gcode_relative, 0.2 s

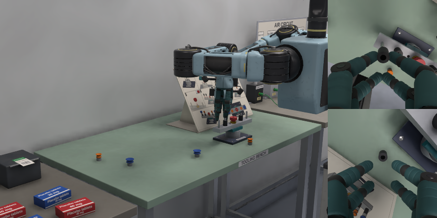R 509 -109 67, 0 -1 -100, -66 75 -1, 27, tips 19 -21 131, 19 22 131, -19 22 131, -19 -21 131. L 396 31 150, 0 0 -100, 44 -90 0, 12, tips 19 15 131, 19 -13 132, -19 -7 129, -19 7 129. Base. Camera -649 1492 602, 66 -71 -25, -73 -68 0

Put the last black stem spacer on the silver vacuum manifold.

T1 G91 G1 X-0.3 Y1.5 Z-17.6 A0.0 B0.0 C0.0 S27.0
T2 G91 G1 X-1.8 Y-0.3 Z-17.5 A0.0 B0.0 C0.0 S0.0
